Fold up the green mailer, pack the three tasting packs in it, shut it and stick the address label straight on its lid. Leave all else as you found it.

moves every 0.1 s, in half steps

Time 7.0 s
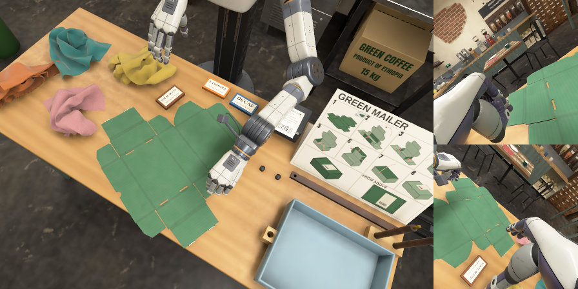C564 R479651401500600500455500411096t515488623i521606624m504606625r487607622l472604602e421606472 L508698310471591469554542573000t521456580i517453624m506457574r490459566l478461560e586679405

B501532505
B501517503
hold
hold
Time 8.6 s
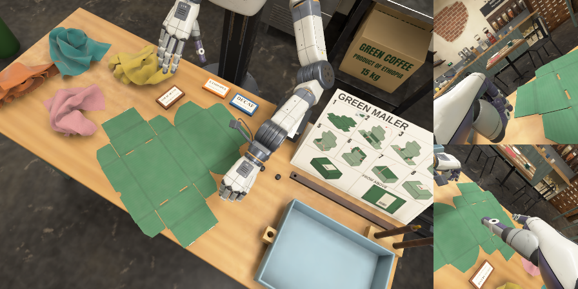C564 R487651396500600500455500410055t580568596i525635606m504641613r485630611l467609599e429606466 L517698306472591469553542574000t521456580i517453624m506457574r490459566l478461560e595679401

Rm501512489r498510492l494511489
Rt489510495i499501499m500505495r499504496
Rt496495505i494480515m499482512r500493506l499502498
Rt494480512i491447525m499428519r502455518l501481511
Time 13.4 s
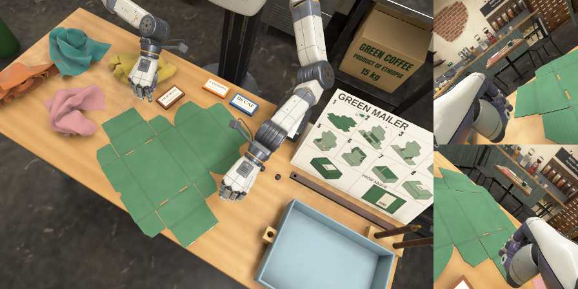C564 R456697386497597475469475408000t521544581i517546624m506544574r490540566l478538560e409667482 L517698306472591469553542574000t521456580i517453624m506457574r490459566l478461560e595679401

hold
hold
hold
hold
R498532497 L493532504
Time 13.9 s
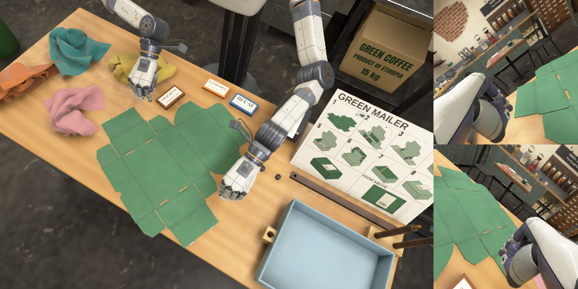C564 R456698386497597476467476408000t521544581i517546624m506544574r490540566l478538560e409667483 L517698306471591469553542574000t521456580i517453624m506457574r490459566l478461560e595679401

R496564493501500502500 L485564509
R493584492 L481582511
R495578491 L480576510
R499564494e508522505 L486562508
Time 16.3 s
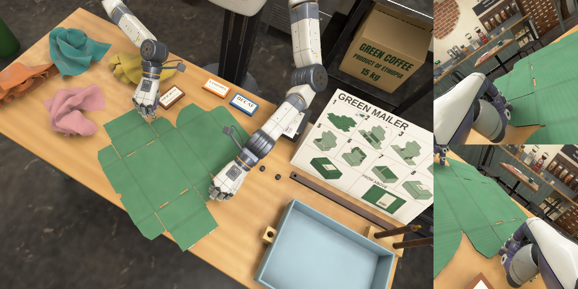C564 R457716381506596473470476408000t521544580i518548625m506544574r490540566l478538560e412676484 L511716312464591477556540572000t521456580i517453624m506457574r490459566l478461560e592685405

R503464493496494486500 L496462505509512511500
R512458486499500494500 L490458515506512506500
R519454474501504497500 L483454522504514500500
R524460467502498499500 L477460528505522497500
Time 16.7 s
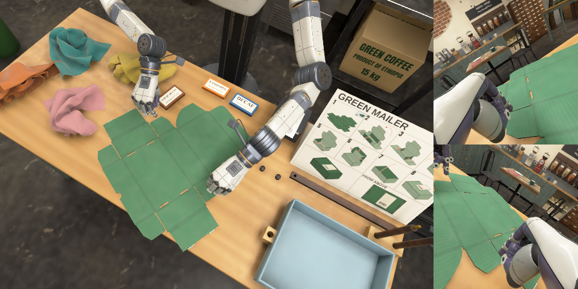C564 R460707377510596473469477408000t521544580i517548624m506544574r490540566l478538560e412673481 L508707316460591485562539568000t521456580i517453624m506457574r490459566l478461560e594681402

R526470466503490498500 L474468530507530496500
R525482464505486497500 L472482531507534496500
R526492461508484498500 L470490532507534496500
R527502463508484498500e523482465 L470502532506534494500
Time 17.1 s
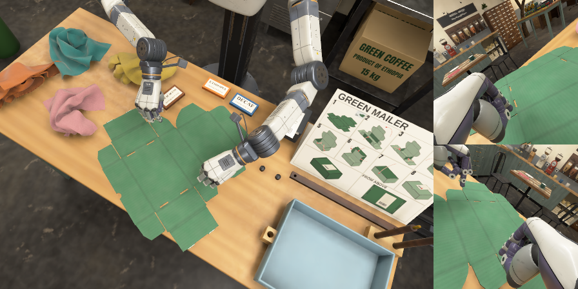C564 R466704369515597478478482404000t521544580i517548624m506544574r490540566l478538560e417669474 L502704323461592498578534553000t521456580i517453624m506457574r490459566l478461560e589678400

R525510464505484497500e524488469 L473508528506534494500
R523516468505486497500e525492471 L473516528506534494500
R521522469506486499500 L473520525506532494500
R522526470504488500500 L475528524505532492500
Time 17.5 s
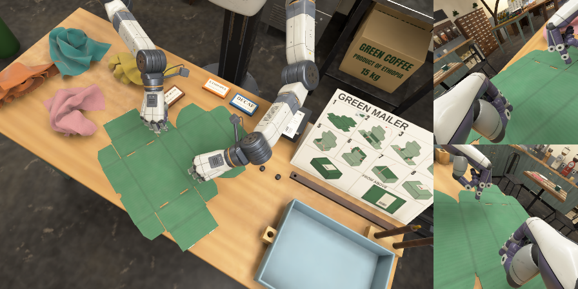C564 R471708363518597485489487402000t521544580i517548624m506544574r490540566l478538560e422667467 L497707329467594511590528534000t521456580i517453624m506457574r490459566l478461560e580676398

R520532471503492498500 L477532523503530493500
R518546475502496499500 L480544524503520493500
R514550480 L485550521501508495500
R510536489 L491536512
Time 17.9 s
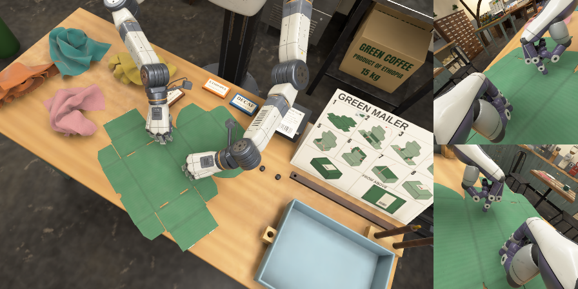C564 R474717358519597487491488401000t521544580i517548624m506544574r490540566l478538560e428670463 L493717334472595516594524522000t521456580i517453624m506457574r490459566l478461560e571675398

L498514504
L500500500500500500500
hold
hold
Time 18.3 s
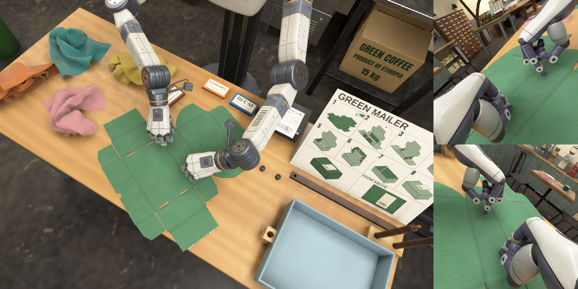C564 R474717358519597486491488401000t521544580i517548624m506544574r490540566l478538560e429671463 L493717334472595516594524522000t521456580i517453624m506457574r490459566l478461560e571676398

R495460510499508505500 L502466496496486500500
R485426525496516509500 L509438492490472503500
R467426553493520511500e449472531 L526438477487466506500e575504504
R450460579494520513500e438488552 L539460460489466504500
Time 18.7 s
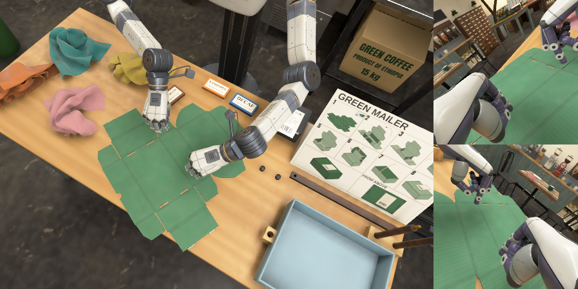C564 R470705365511598481481483403000t521544580i517548624m506544574r490540566l478538560e423667466 L496707330468595504588528538000t521456580i517453624m506457574r490459566l478461560e582677399

R436478588496520512500e433494564 L543478444489466504500
R440490586497520511500e442498563 L544490438489466504500
R452516571496520512500e462512553 L549490438489464504500
R468540555496518512500e480522540 L552486438489464504500
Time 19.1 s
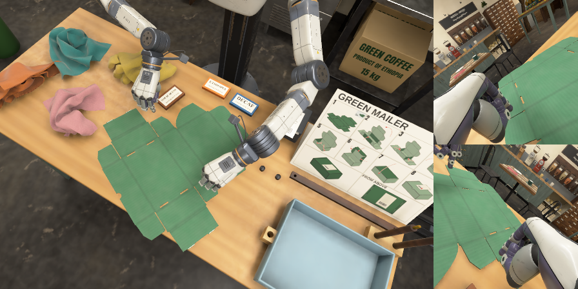C564 R458706382499597476469477408000t521544580i517548624m506544574r490540566l478538560e412668479 L506703317466593488575534557000t521456580i517453624m506457574r490459566l478461560e589676399

R483538529498512508500 L549488438488464503500
R494516509 L544498441488466503500
L533524454488466503500
R500504500 L521552473488468503500
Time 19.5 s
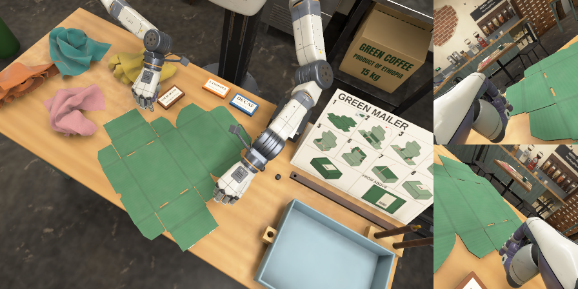C564 R456709384496597476466476409000t521544580i517548624m506544574r490540566l478538560e411670482 L514706305469591472558541570000t521456580i517453624m506457574r490459566l478461560e592677400

R502522496 L506562494492480502500
R503544493 L498558504
R505550492 L494550506500498500500
R505540492 L492542507
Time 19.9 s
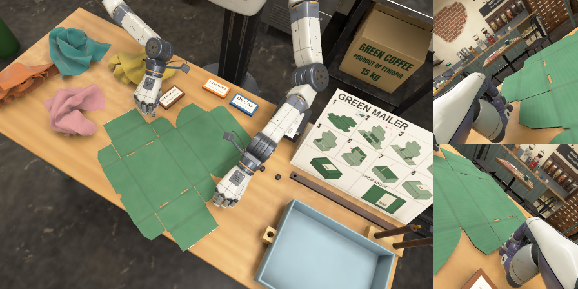C564 R457717383496597476466476409000t521544580i517548624m506544574r490540566l478538560e413674481 L514717305470590468553543573000t521456580i517453624m506457574r490459566l478461560e592683403

R512524486 L489524516502500499500
R517506478499498498500 L484506524503502498500
R513492483498494489500i500503501 L489490516508510505500
R505480490493490481500i499503501e484490512 L494482506513516513500
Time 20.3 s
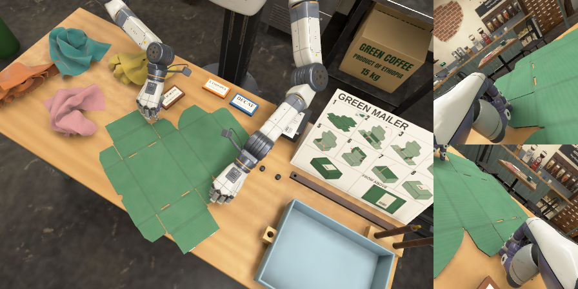C564 R459717379501597475468477408000t521544580i517548624m506544574r490540566l478538560e415675480 L512718309467590473555542572000t521456580i517453624m506457574r490459566l478461560e592684404

R499468494493492481500i499503501 L502468499511514514500
R503464493494494487500i500499500 L496462505509512511500e505480490
R512456486498500492500i500499500 L489456516506514506500
R520454476501504497500 L481454523504516500500
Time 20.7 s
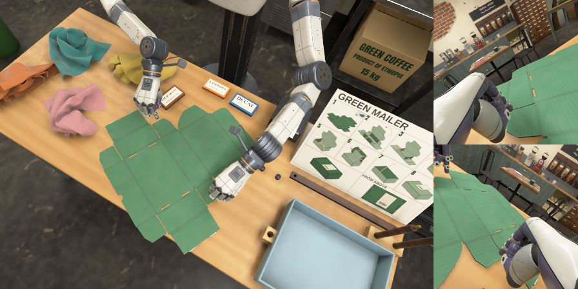C564 R461709377510595472468476408000t521544580i517548625m506544574r490540566l478538560e413672481 L510709311459589482560541569000t521456580i517453624m506457574r490459566l478461560e593680402

R524458467503498498500 L477458528505522497500
R525470464505490497500 L475468529507530496500
R524482462505486497500 L473482533507534496500
R524492462506486499500 L470492532507534496500
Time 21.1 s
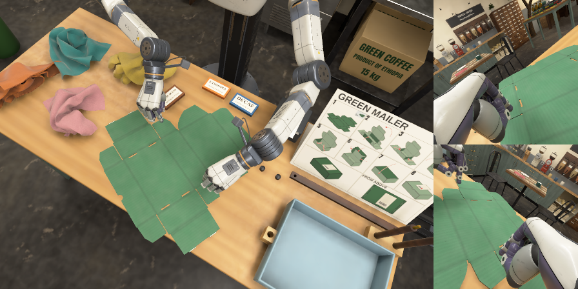C564 R467704369513596476474480406000t521544580i517548625m506544574r490540566l478538560e417668473 L504704318459591494574537556000t521456580i517453624m506457574r490459566l478461560e590677399

R524502462506484499500 L472504531507534496500
R525510464505484497500 L474508530506534494500
R521518466505486497500 L475516529505534492500
R521522469506488499500e527492475 L476520526505534492500
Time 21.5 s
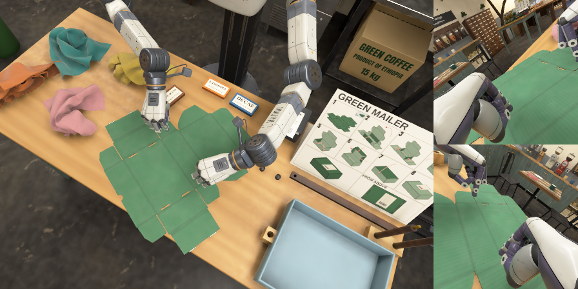C564 R472706362517597483484485402000t521544580i517548625m506544574r490540566l478538560e422667467 L499706325464593508588531537000t521456580i517453624m506457574r490459566l478461560e582674398

R519528470506488499500 L478528525505532492500
R520532471503492498500 L477532523503530493500
R518546475 L478544525503520493500
R515552479500500500500 L483550522502510496500
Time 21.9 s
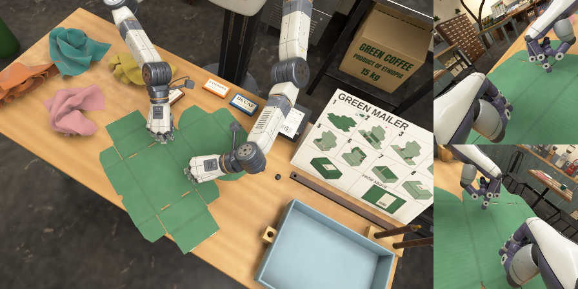C564 R475714357519597486489488401000t521544580i517548625m506544574r490540566l478538560e429668462 L495714331470594516594526522000t521456580i517453624m506457574r490459566l478461560e570671397

R509536488 L491536512
hold
L500500500499500498500
hold
